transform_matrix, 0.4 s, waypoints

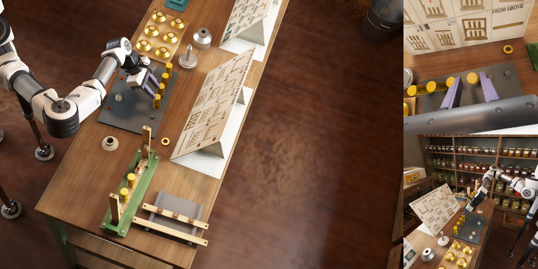R 698 193 916, 58 3 -82, 6 -100 0, 35. Base. Camera 1015 -739 2404, -6 49 -87, 94 32 12
matrix: 0.815 0.061 0.576 0.698 0.052 -0.998 0.032 0.193 0.577 0.004 -0.817 0.916; gripper: 0.035
base: 0.000 0.000 0.000

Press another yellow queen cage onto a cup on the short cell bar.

matrix: 0.815 0.062 0.576 0.697 0.052 -0.998 0.034 0.193 0.577 0.002 -0.816 0.912
